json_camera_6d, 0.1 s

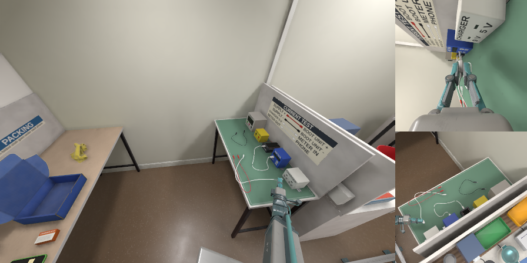R 545 330 875, 46 -48 75, 13 87 47, 8. Base. Camera 877, 0 -78 -63
{"arm": {"position": [0.545, 0.330, 0.875], "rotation": [0.877, 0.124, -0.464, 0.129, 0.871, 0.475], "gripper": 0.008}, "base": [0.000, 0.000, 0.000]}

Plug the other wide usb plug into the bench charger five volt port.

{"arm": {"position": [0.563, 0.354, 0.880], "rotation": [0.886, 0.273, -0.376, 0.015, 0.792, 0.610], "gripper": 0.000}, "base": [0.000, 0.000, 0.000]}
